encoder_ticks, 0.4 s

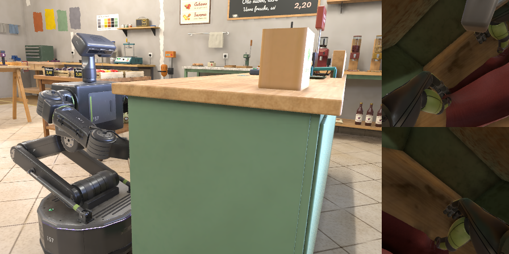R joints 69 8 -90 64 21 -57 79, 658 6 434, 26 2 -96, 96 -1 26, 60, tips 15 9 124, 21 84 126, 4 84 126, -12 85 121, -27 87 109. L joints 25 17 -15 101 9 -75 18, 571 211 451, 16 1 -99, -99 -1 -16, 0, tips 16 -39 124, 22 -53 126, 4 -53 125, -13 -47 122, -27 -49 110. Torso joints 11. Camera 1068 -929 948, -46 86 -23, 88 48 2
2838,2139,1028,2777,2281,1395,2950,60,15,9,124,21,84,126,4,84,126,-12,85,121,-27,87,109,2327,2239,1878,3196,2153,1190,2253,0,16,-39,124,22,-53,126,4,-53,125,-13,-47,122,-27,-49,110,11

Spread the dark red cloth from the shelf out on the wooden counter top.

2833,2135,1013,2766,2275,1408,2965,59,15,9,124,21,84,125,4,84,126,-12,85,121,-27,87,109,2327,2239,1878,3195,2153,1190,2253,0,16,-48,120,21,-47,123,5,-50,124,-13,-47,122,-27,-49,110,10
